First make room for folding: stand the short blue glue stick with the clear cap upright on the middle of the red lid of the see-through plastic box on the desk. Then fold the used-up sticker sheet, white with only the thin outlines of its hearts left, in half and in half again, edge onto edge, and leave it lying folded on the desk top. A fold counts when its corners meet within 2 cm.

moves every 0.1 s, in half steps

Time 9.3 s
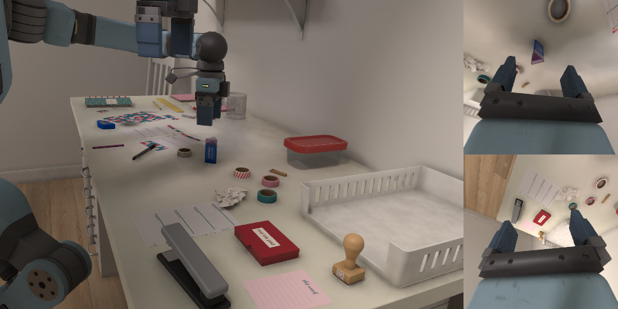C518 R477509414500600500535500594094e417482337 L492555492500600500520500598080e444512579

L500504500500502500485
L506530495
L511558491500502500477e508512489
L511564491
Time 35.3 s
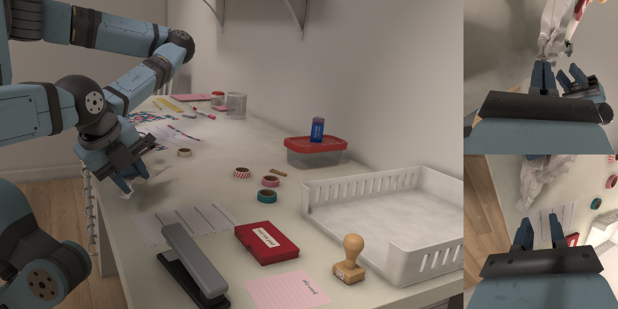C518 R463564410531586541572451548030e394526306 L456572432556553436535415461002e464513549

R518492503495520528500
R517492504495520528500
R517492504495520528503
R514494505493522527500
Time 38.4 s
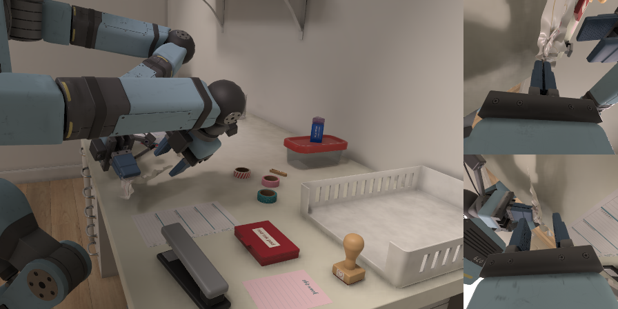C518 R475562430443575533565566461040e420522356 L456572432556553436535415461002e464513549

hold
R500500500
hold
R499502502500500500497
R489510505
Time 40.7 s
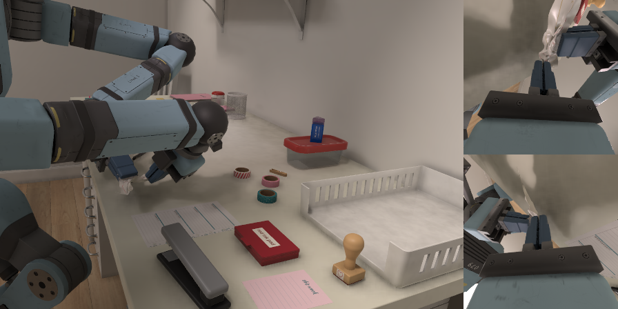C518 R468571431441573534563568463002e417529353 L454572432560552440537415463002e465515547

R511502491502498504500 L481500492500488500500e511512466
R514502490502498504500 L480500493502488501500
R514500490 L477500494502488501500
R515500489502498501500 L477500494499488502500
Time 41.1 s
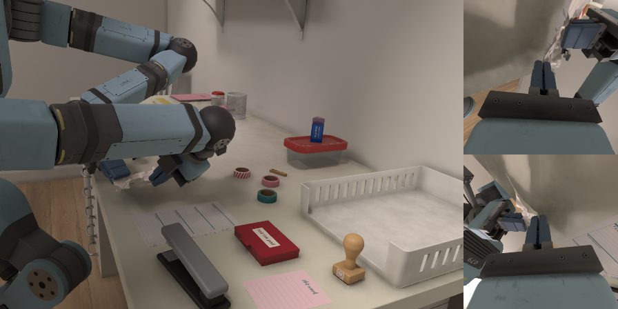C518 R470572430438571534562570465002e418529355 L451572430566553447541415466002e467518539

R516500487503500502500 L476500493499488502500
R518500488503500502500 L476500493500490500500
R518500488502500501500 L473500493499490502500
R515498493502500501500 L472500495500488503500
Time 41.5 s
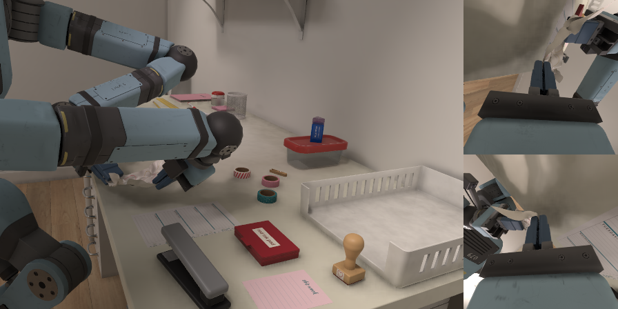C518 R472573428436569534560573467002e418529357 L448572429572552453543415471002e468523533

L470500494500490503500
L470500494500490503500
R510498497500502497500 L470500494500490503500
L476498495
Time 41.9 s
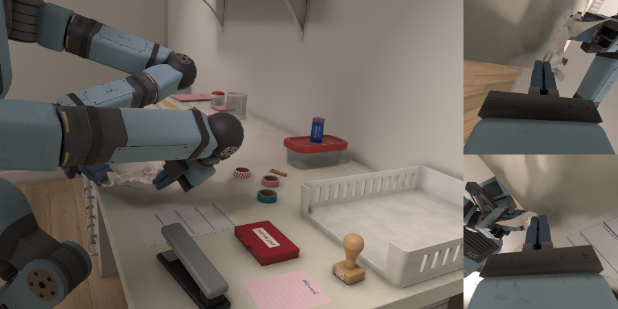C518 R471573428435568534560573468002e418529358 L445572427576552461546415475002e468528525

hold
hold
L486500500499502502500
hold
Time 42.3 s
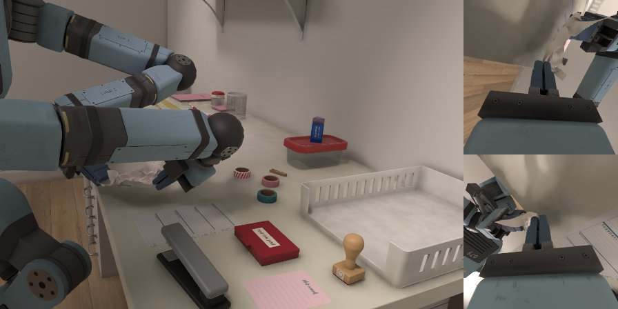C518 R472573427435568534560573468002e418529358 L444572427576552461546414475002e468529524

hold
R517496497
R524496497
R526496498
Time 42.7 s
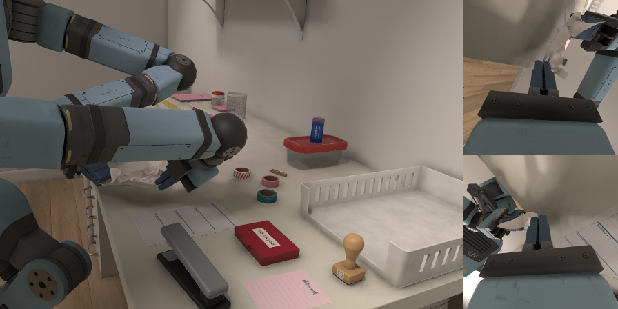C518 R473573427435568534560573468002e419529359 L445572427576552461545414476002e468529524

R526496498
R521496498
R517496497
hold
hold
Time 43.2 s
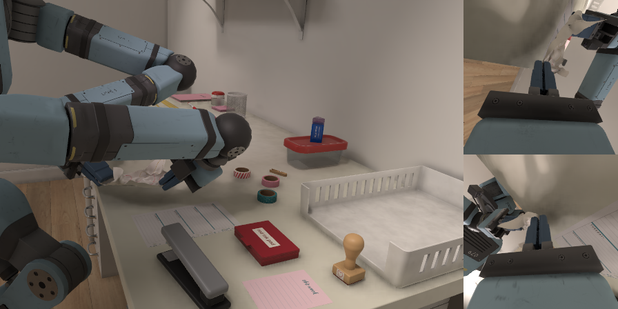C518 R475573427435568533560573468002e419528362 L445572427576551461545414476002e468529524

R518496498
R524496497
R526496498
R528496498
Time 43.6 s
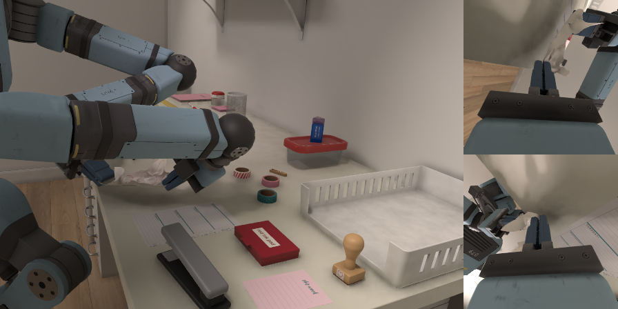C518 R477573428435568533560574468002e420527365 L445572427577551461545414476002e468529524

R528496498
R527496497
R522494496
hold
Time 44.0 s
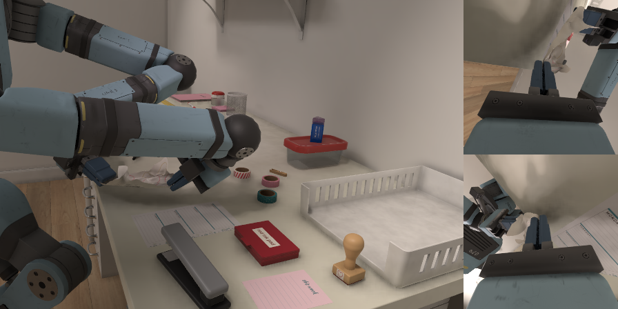C518 R479573428434568533560574468002e420526369 L446572427577551461545414476002e468529525

hold
hold
hold
R505496503499506494500 L484500508501502508500
R493496510497508493500 L488500516502500511500
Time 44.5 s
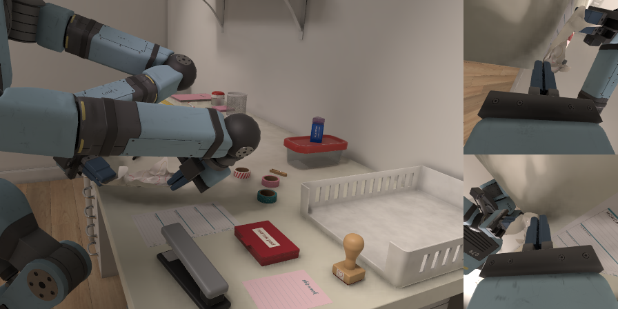C518 R478573428435568534560573467002e420526367 L445573428576553462547415475002e468528525

R488496514499510494500 L495498521502500511500e500486524
R486500520501508496500 L504500525505498511500
R490504525498506496500 L512504528505496511500
R495506531497506498500 L517506532505494511500
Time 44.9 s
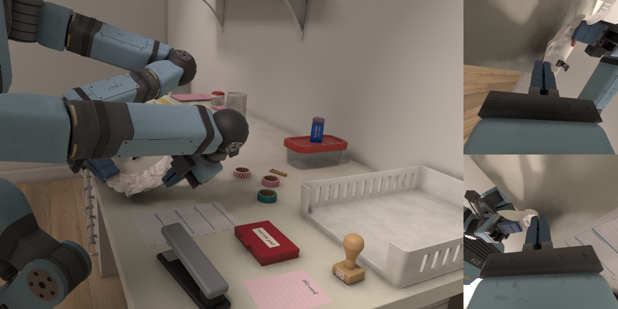C518 R476573432440571536561570463002e419528363 L446573433572560464554420474002e467526532

R504506532498506499500 L517506534505494511500
R513508531500506497500 L517506534506494512500
R515508528500504497500 L517508532506494512500
R513510524498504499500 L515510528505494511500e494486530
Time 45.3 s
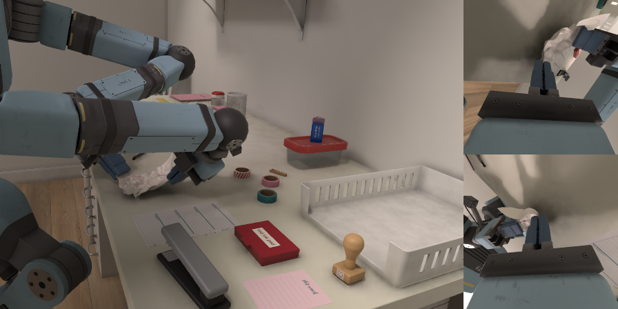C518 R478574439442572538560569460002e420527369 L450574441568567470561426473002e465523541

R508516513497506498500 L510516517504496508500e497492515
R504520505498506496500 L505520506504498505500e498502503
R500514500 L502514501e498504499
hold
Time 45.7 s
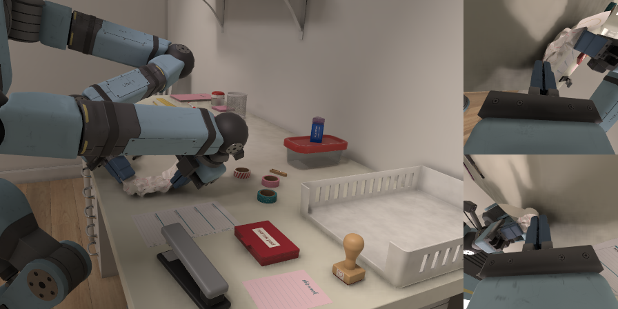C518 R479578441445574539560567457002e420528371 L451578443566571473565429473002e465523543

R500500500
hold
hold
R500500500500500500519 L500500500500498500519
hold
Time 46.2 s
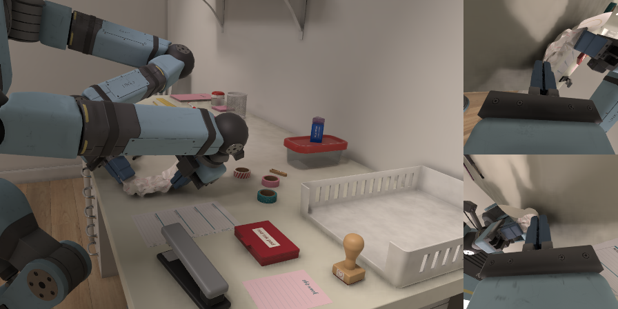C518 R479578441445574539560567457002e420528372 L451578443566570473565429473002e465523542

hold
hold
R501498498500500500503 L499498502499500502503
R511490491 L487492505499498504500
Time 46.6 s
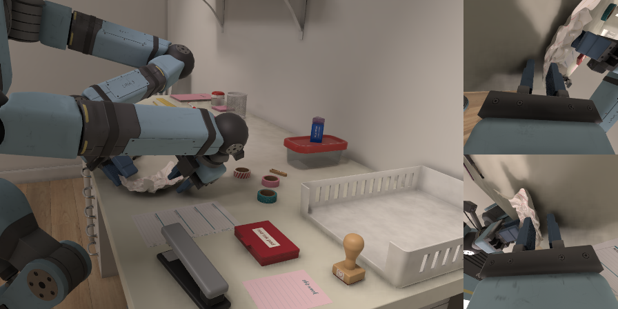C518 R479578441445574539560567457024e420528371 L451578443565571473566429473024e464523543

R522482483 L473482510499494504500
R521478481498502499500 L473478510500490507500
R517476480498504496492 L481476509499488512500
R508472474496508492500 L490474503498482516500
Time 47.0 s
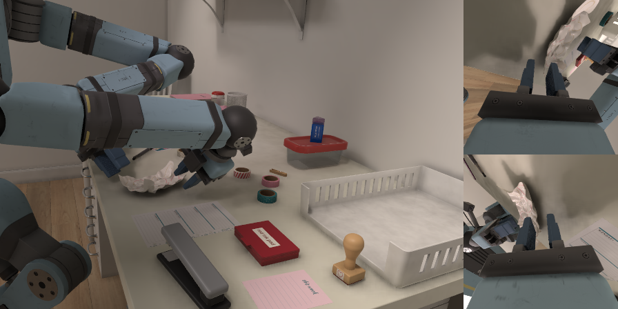C518 R483573437447575539560566455024e421525371 L446573445563575477571433478024e464523543

R500466473492512487485 L499472502497476518503
R494466471492516484500 L503472500498474520500
R492466473493516485493 L504474498497476522500e505490493
R494464471493514485500 L507476497498476520500
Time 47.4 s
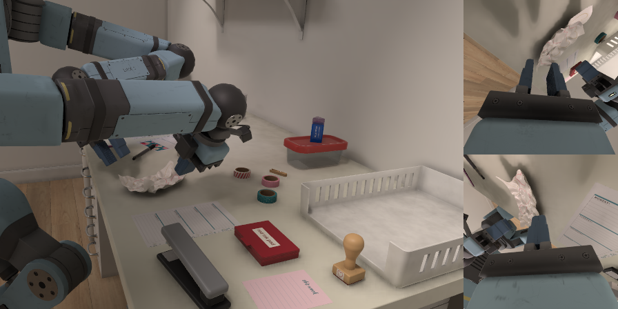C518 R483567431458582540561558446000e420522354 L446568445555582485582444492027e465522541

R494466474492514487500 L508478499498474520493
R496480485 L508482499498474520500
R498494496500502497500 L511488498498476520494
L516492499497476522500
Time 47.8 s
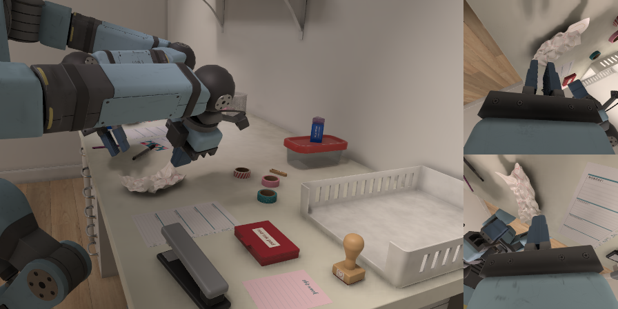C518 R481561427468586539561550439000e418519346 L448563445541591494591459512014e466521541

L516494499497474522495
L514494498498474520500
L517496497498476520493
L517496497498476520500
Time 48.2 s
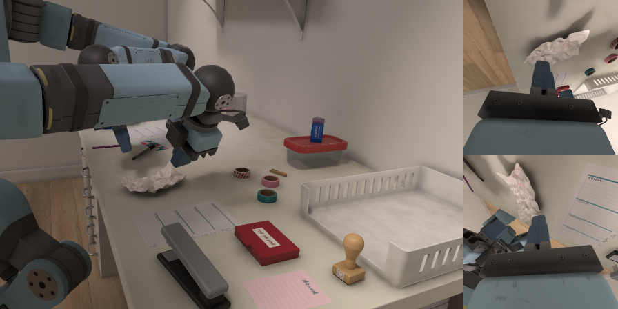C518 R481561427468586539561550439000e418519346 L452562444526596499592475531000e465523541

L514496498496476519500
L508498499498486510500
hold
L500500500500500500500
hold
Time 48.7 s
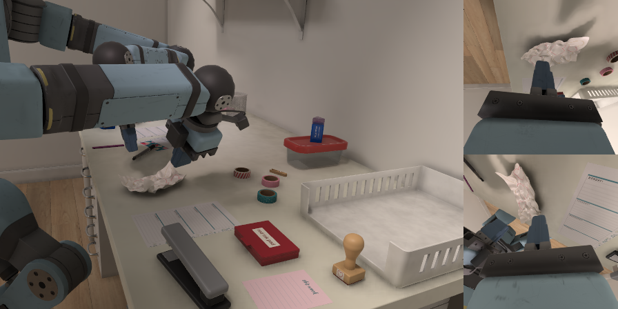C518 R481561427468586539561550439000e418519346 L454561444518598500590484542000e465523542

R498502499 L500500497501498498510
R487506494492502497500 L494504491507490493509
R476510488487504494500 L487506484514484488516e518496447
R473510486487506491500 L483506478516480484500e524482431
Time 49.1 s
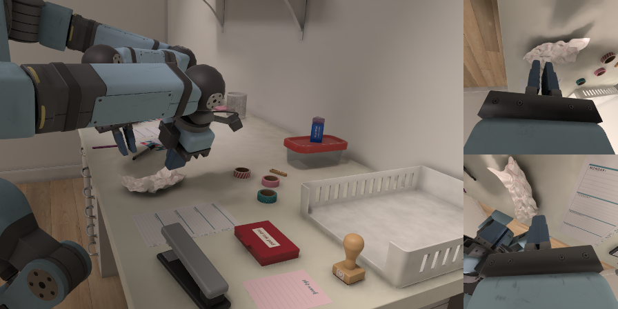C518 R478562425472590534562544435000e418518343 L452562442524597508584475548009e467523536

R472510485487506491500 L485506477517478483516e526470425
R470510486484506491500 L485506480516478484500e523462426
R472510488484506491500 L484506481516480484508e519462425
R472510488487504491500 L482506480516480484500e515464423
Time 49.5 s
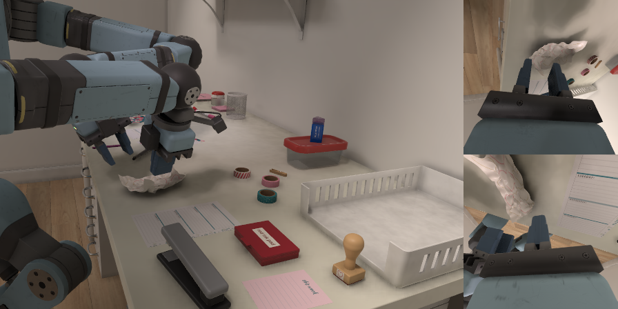C518 R472565422480595525561532428000e416516336 L448564437533591525571459557032e472516519

R473510486489504492500 L483506478516480484508e510466419
R484506491491504496500 L483504478516480484500e507468421
L484504481515480486500e503468426
L491504489509488491500e501478454
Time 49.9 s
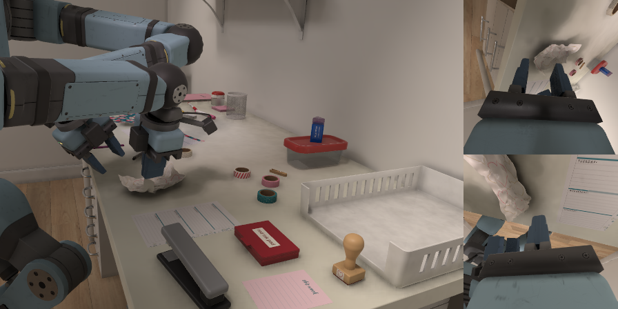C518 R469566421483596520561526425000e415515333 L445565433538583540557445561040e473508502

L498502496502496497500e501494488
hold
hold
L499504504502514501500e503476502
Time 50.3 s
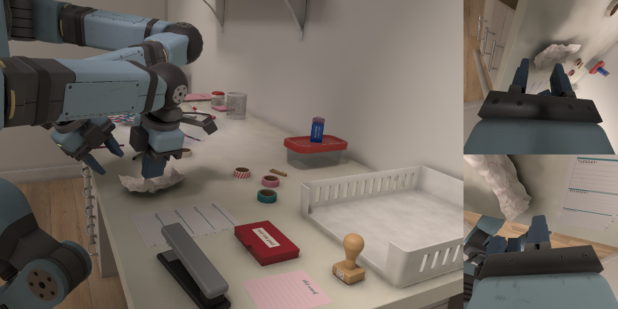C518 R469566421483596520561526425000e415515333 L445565432539583540557444560040e473508500

L501506508502528501500e504448501
L501506508499532502500e503440502
R499500502503500500500 L501508508499532502500e500450503
R495504507513504506500 L501508508500532500500e501464508
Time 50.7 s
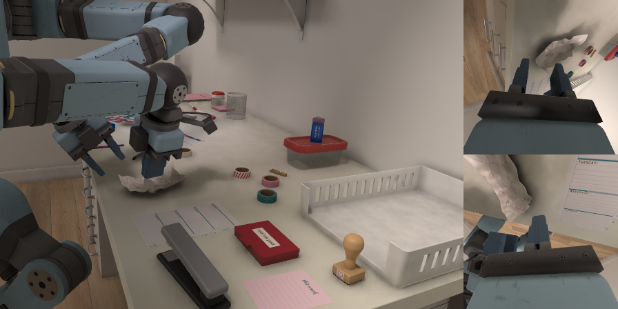C518 R468566421483596523560528425000e415515333 L445567435547583530570444544040e474496500

R491508513520508514500 L501508508500532500500e501482516
R490510517525510517500 L501508508499534502500e501486523
R489508519525512517500 L501510508499532502500e501490523
R490508517525512517500 L504512508500532500500e501490523
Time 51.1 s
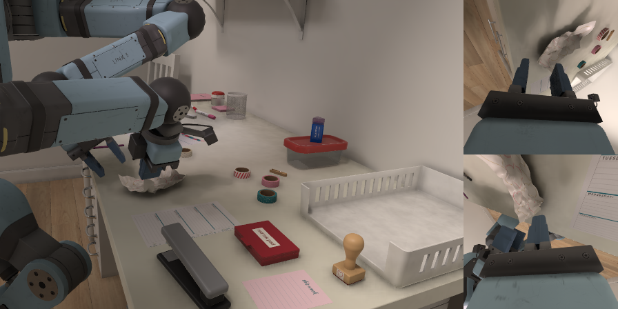C518 R466567425473587541549549428000e412523332 L446569436553583517580445525040e474493504

R490506517525512517500 L505514506500530500496
R490508517526510518500 L511520505499524502500
R490506517525510517500 L514524505500516503496
R495504511515506510500 L515526503500508500500
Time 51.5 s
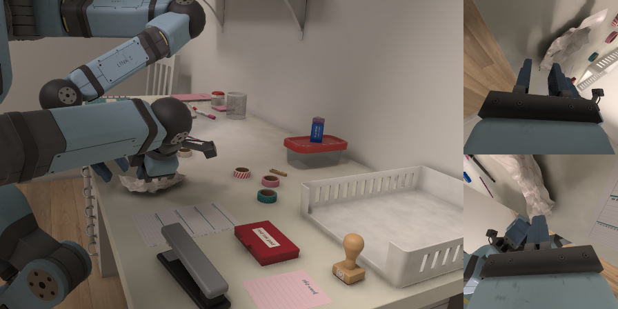C518 R464569429467574558536567435000e409532331 L448573437554584508583446512032e474492509

L516524502500504500494
L515522503
L513518502
L507510500
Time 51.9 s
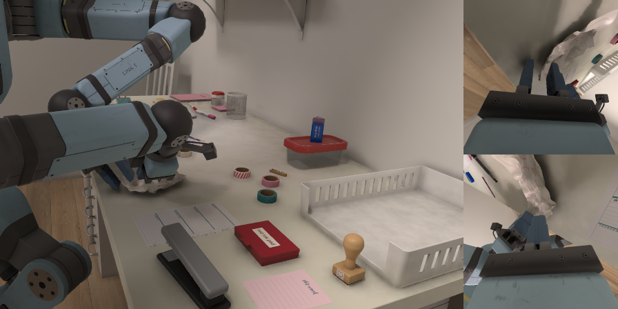C518 R464569429466574559536568436000e409533331 L451578438554584507583446511026e474495511

hold
hold
L500500500500500500474
hold
hold
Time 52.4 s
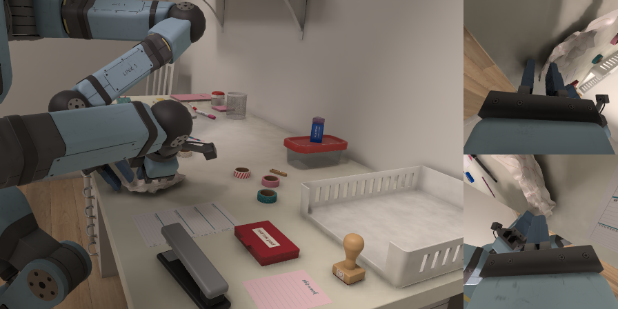C518 R464569429466574559536568436000e409533331 L451578438554584507583446511011e474495511

hold
hold
hold
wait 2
R494512515 L499502502501500491500
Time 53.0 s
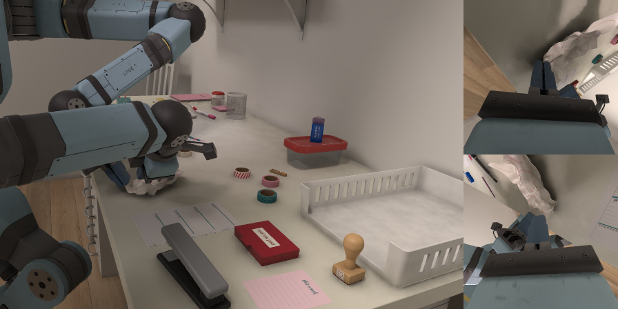C518 R464569429466574559536568436000e409533331 L451578438554584507583446511002e474495511

R490524532 L497504500503500482500
R491530530 L498504499502500480500
R493532520 L498502499501500481500e500500466
R495532511 L497502500501500488500
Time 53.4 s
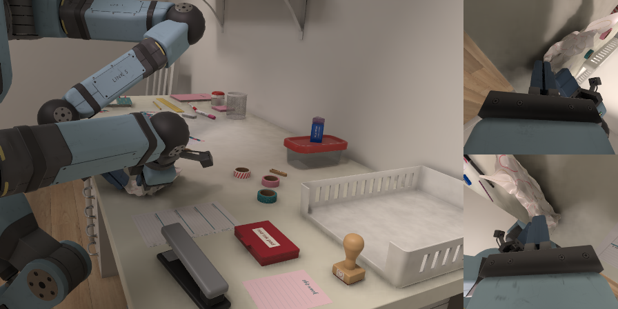C518 R462576435466574559536568436000e409536335 L451578438566575508574434510002e474496504

R497530505
R500524500
R505516496
R509510491
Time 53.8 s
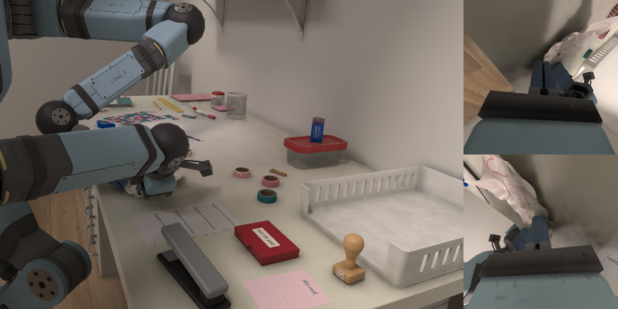C518 R462580435466574559536568436000e408539337 L451579438566574509574433510002e474496503

R513506485
R518506481 L500500500
R521506481
R521506481
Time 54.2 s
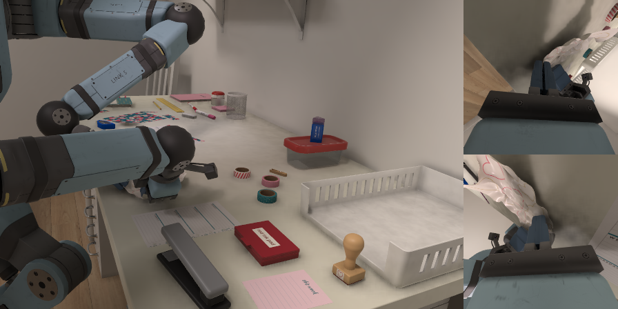C518 R465580432466573559536568436000e408538337 L451579438567574508573433510002e474496503

R519506479
R519506479
R518508481
R512514486
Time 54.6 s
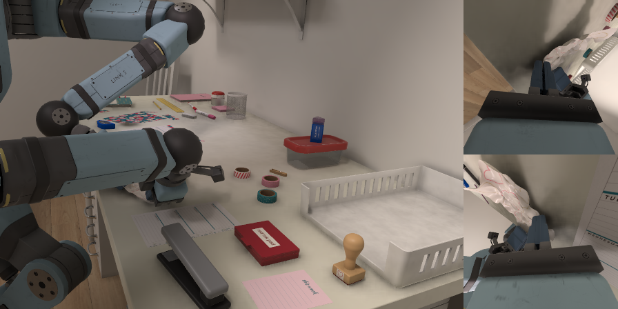C518 R468580430466573559536568436000e409538337 L451579438567574508573433510002e474496503

R507518490
R506500492
R506478492 L497502500502500501500
R502458497 L497500500
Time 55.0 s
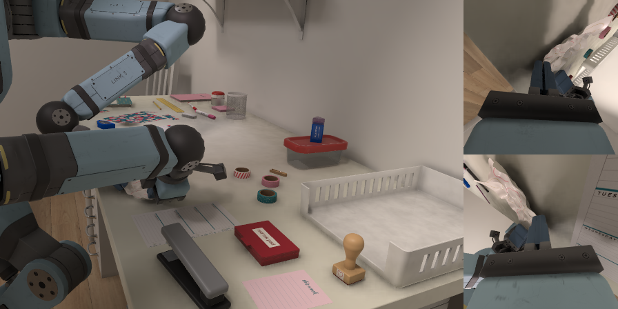C518 R469577428466573559536568436000e409536336 L451579438566574509574433510002e474496503

R497452500
R500470500
hold
R500500500
hold
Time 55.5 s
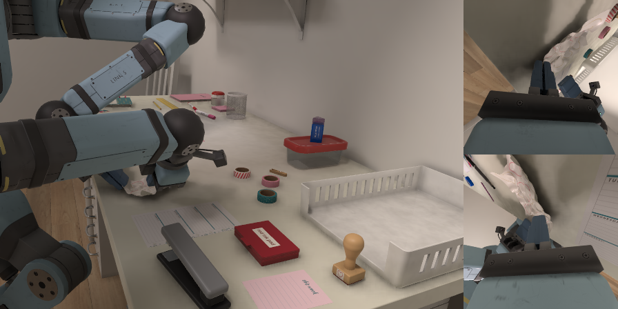C518 R469572428466574559536567436000e410533335 L451579438566574509574433510002e474496503

hold
hold
R503492517498492499500
R506482533497482498500
R507480539497478498500
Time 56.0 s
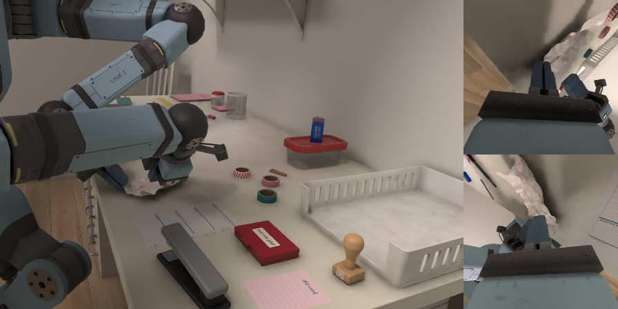C518 R470570432463575555541567437000e412532340 L451579438566574509574433510002e474496503

R506482536497480498500
R505488538496478495500
R507492539496476495500
R507498542497478498500
